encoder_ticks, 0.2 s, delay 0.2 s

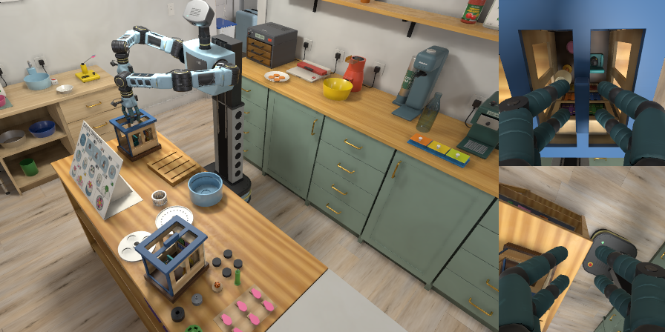R joints 116 68 -104 117 -78 95 22, 416 -279 281, 0 -1 -100, -90 -43 1, 28, tips 18 -22 131, 19 22 131, -19 22 131, -19 -22 131. L joints 98 0 -102 60 -78 84 -29, 527 -38 208, 0 1 -100, 4 -100 -1, 28, tips 17 24 132, 19 -21 131, -19 -21 132, -19 23 131. Torso joints 717. Base. Camera 1090 1440 1100, -54 -55 -63, -73 68 4
3364,2825,860,3374,1163,3125,2299,28,18,-22,131,19,22,131,-19,22,131,-19,-22,131,3159,2043,892,2729,1159,3005,1721,28,17,24,132,19,-21,131,-19,-21,132,-19,23,131,717,0,0,2048

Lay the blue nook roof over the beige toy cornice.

3364,2826,860,3375,1163,3125,2299,28,18,-22,131,19,23,131,-19,22,131,-19,-23,131,3188,2046,911,2728,1174,3036,1717,36,19,26,132,19,-26,131,-19,-26,132,-19,27,131,717,0,0,2048
